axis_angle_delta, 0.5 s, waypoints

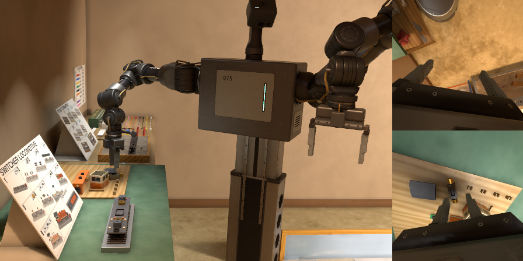R 129 -572 84, 0 0 -100, 50 87 0, 38. L 439 367 349, 0 0 -100, 0 100 0, 110. Base. Camera 1477 489 605, -88 -44 -21, -45 89 4

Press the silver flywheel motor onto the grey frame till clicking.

right position: -1.2 -1.0 -1.4; rotation: 0.03 0.29 -0.96 1.6
left position: 0.1 0.0 0.0
base: 0.0 0.0 0.0
